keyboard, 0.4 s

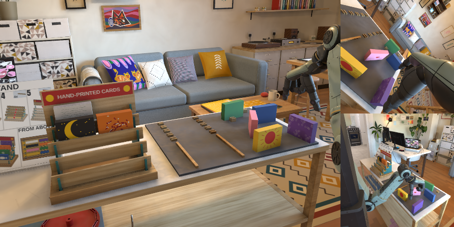R 457 311 917, 18 98 10, -43 -1 90, 82, tips 20 -13 147, 20 123 149, 8 53 89, -13 49 79. Base. Camera 469, -1 35 94, 100 4 0

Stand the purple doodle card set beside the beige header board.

> d17 f31 w3 e2
